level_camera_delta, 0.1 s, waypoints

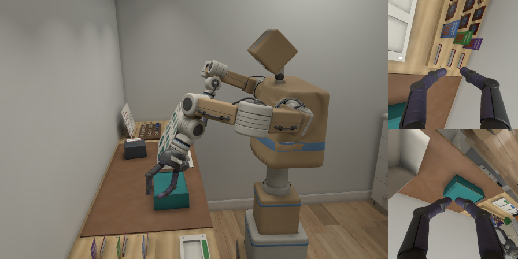R -5 451 1401, -37 88 -29, 63 0 -78, 6, tips 0 -12 146, 0 11 147. L -135 480 868, -50 82 -29, -71 -58 -40, 26, tips 0 22 146, 0 -21 146. Base. Camera 693, -1 30 95, 100 3 0

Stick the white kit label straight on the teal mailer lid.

R501499498500498500499t500500500i500500499 L501501498500501500499i500500500 B502418442
